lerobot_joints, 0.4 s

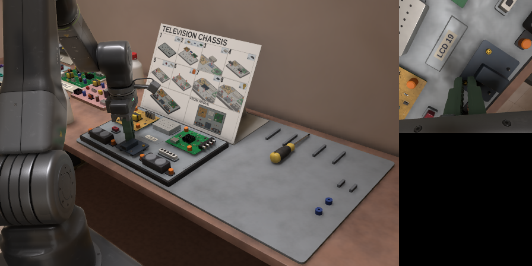R joints -42 44 94 0 42 94, 450 260 750, 0 0 -100, -79 -62 0, 6. Torso joints 351. Base. Camera -167 -620 1355, 61 61 -50, 68 -73 -7
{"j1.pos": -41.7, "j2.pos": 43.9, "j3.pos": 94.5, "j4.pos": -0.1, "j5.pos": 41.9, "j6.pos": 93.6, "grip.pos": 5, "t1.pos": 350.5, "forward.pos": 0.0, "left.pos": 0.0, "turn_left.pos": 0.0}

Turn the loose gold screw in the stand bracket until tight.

{"j1.pos": -41.6, "j2.pos": 44.0, "j3.pos": 94.8, "j4.pos": 0.1, "j5.pos": 41.0, "j6.pos": 116.8, "grip.pos": 0, "t1.pos": 350.3, "forward.pos": 0.0, "left.pos": 0.1, "turn_left.pos": 0.0}
